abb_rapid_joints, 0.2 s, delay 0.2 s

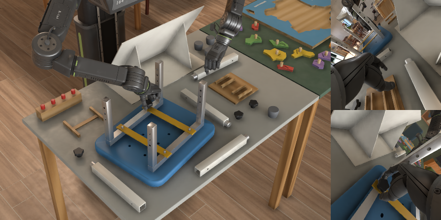R joints 58 57 -83 102 -74 59 106, 411 -179 82, 0 0 -100, -26 96 0, 23, tips 5 15 105, 21 64 106, 5 38 59, -9 35 52, -18 34 47. L joints 84 56 -120 109 103 -26 -45, 414 158 70, 1 0 -100, -15 99 0, 23, tips 13 -15 105, 13 -64 105, 5 -36 62, -8 -34 55, -18 -33 50. Torso joints 705. Base. Camera 1412 -1036 1203, -55 52 -66, 68 73 1
T_ROB_R: MoveAbsJ [58.4,57.2,-83.0,101.8,-74.2,58.8,105.9], vmax, fine, tool0;
T_ROB_R: g_MoveTo 22.8;
T_ROB_R: Set_thumb [5.0,15.2,104.9];
T_ROB_R: Set_index [21.3,63.6,105.7];
T_ROB_R: Set_middle [5.1,37.7,59.0];
T_ROB_R: Set_ring [-8.6,34.8,51.7];
T_ROB_R: Set_little [-18.4,34.1,46.8];
T_ROB_L: MoveAbsJ [83.5,56.0,-120.2,109.3,102.6,-26.0,-45.3], vmax, fine, tool0;
T_ROB_L: g_MoveTo 22.9;
T_ROB_L: Set_thumb [12.7,-14.6,104.7];
T_ROB_L: Set_index [12.5,-63.8,105.5];
T_ROB_L: Set_middle [5.3,-36.4,61.9];
T_ROB_L: Set_ring [-8.2,-33.6,55.5];
T_ROB_L: Set_little [-18.3,-33.2,49.7];
Set_torso [704.6];
Set_base [0.0,0.0,0.0];

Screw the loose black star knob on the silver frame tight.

T_ROB_R: MoveAbsJ [58.4,57.2,-83.1,101.8,-74.2,58.7,105.9], vmax, fine, tool0;
T_ROB_R: g_MoveTo 0.0;
T_ROB_R: Set_thumb [6.5,36.4,103.2];
T_ROB_R: Set_index [22.4,43.4,101.9];
T_ROB_R: Set_middle [5.1,37.7,58.7];
T_ROB_R: Set_ring [-8.7,34.8,51.3];
T_ROB_R: Set_little [-18.1,34.2,46.6];
T_ROB_L: g_MoveTo 23.1;
T_ROB_L: Set_thumb [13.0,-15.0,104.5];
T_ROB_L: Set_index [12.4,-63.8,105.5];
T_ROB_L: Set_middle [5.3,-36.8,61.5];
T_ROB_L: Set_little [-18.0,-33.4,49.0];
